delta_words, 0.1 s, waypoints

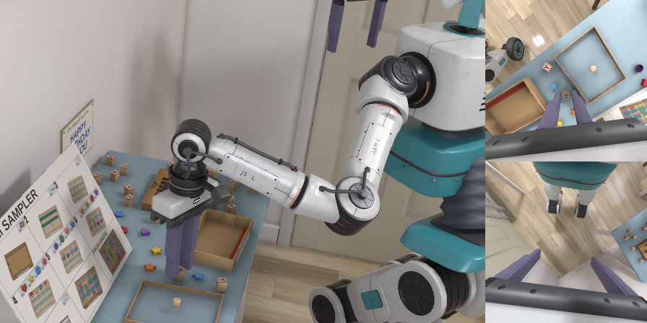R 340 523 1740, 0 100 0, -81 0 -59, 128. L -25 786 1096, 0 100 0, -60 0 -80, 29. Base. Camera 817, 5 45 89, 99 -12 0

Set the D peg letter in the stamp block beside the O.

R right 1 away 1 L down 4 tipaway 0 close 29 B500500500
